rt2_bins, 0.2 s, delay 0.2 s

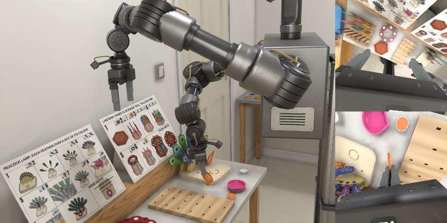R 378 -181 853, -8 -15 -99, -23 97 -13, 4. L 584 113 1245, 0 0 -100, 0 -100 0, 110. Base. Camera 100 1225 1571, 27 -92 -29, -96 -27 -6

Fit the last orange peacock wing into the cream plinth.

0 133 117 127 122 136 156 255 128 128 128 128 128 128 0 128 128 128
